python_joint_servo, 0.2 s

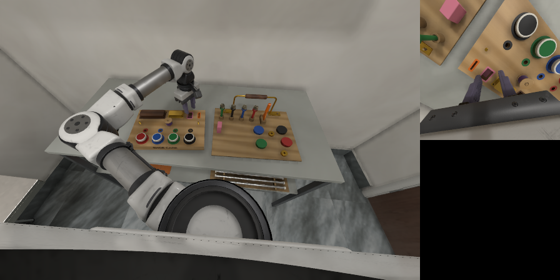R joints -65 93 87 99 87 93 90, 744 138 115, 0 0 -100, -83 56 0, 37. Torso joints 578. Base. Head 4 56. Camera 241 5 597, 56 4 -83, 7 -100 0
arm.servo_j([-1.128, 1.621, 1.511, 1.719, 1.515, 1.621, 1.570])
arm.gripper.move(0.037)
torso.move(0.578)
base.move(0.000, 0.000, 0.000)
head.move(0.068, 0.977)

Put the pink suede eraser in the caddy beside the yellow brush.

arm.servo_j([-1.111, 1.611, 1.499, 1.761, 1.520, 1.632, 1.686])
torso.move(0.577)
